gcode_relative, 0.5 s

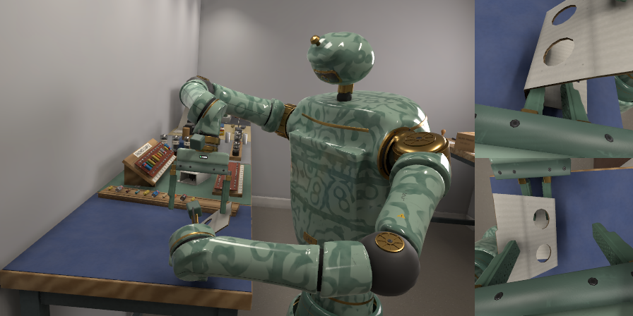R 506 30 118, 15 26 -95, 95 -32 7, 101. L 502 78 17, -40 -75 -53, -89 47 0, 21. Base. Camera 778 732 421, -44 -86 -24, -90 44 8

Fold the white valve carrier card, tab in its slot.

T1 G91 G1 X-31.2 Y7.2 Z-64.6 A2.7 B1.7 C-7.1 S101.6
T2 G91 G1 X0.0 Y0.0 Z0.0 A0.0 B0.0 C0.0 S22.1
